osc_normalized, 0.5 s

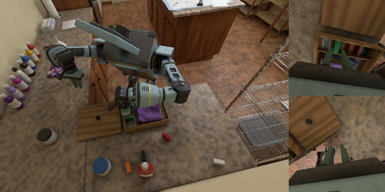R 441 -221 1094, 16 0 -99, 16 -99 2, 22. L 491 133 998, 0 0 -100, -87 -49 0, 27. Base. Camera 825 398 1763, -53 -23 -82, -32 95 -5

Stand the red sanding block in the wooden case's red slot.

[0.000, 0.000, 0.000, 0.000, 0.000, 0.000, 0.60, 0.010, 0.035, 0.038, 0.000, 0.001, 0.088, 0.28, 0.000, 0.000, 0.000]
